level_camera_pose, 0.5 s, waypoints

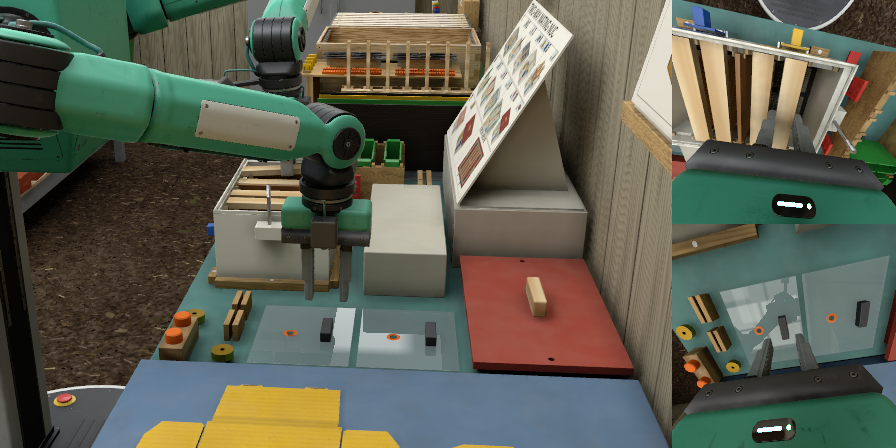R -12 493 1026, -1 100 1, 100 1 -9, 34. L -79 437 1387, 7 100 0, 8 0 100, 24. Base. Camera 1344, 0 36 93, 100 0 0
R497623506499600501600501491034 L480609597507600500508500600024 B500500500

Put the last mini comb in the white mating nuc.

L480612597500600500508500600018
